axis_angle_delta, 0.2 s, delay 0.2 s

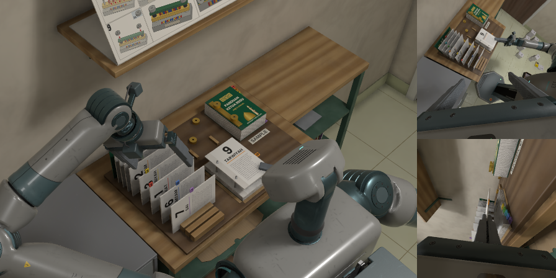R 436 -314 73, 83 55 0, 0 1 -100, 2. L 416 85 419, -4 -45 -89, -74 -59 33, 128. Base. Camera -319 632 1512, 49 -46 -74, -65 -76 5

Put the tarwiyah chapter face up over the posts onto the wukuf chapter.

right position: 0.0 0.0 -2.1; rotation: 0.11 -0.99 0.01 0.5; gripper: 1.7
left position: 0.0 0.0 0.0
base: 0.0 0.0 0.0
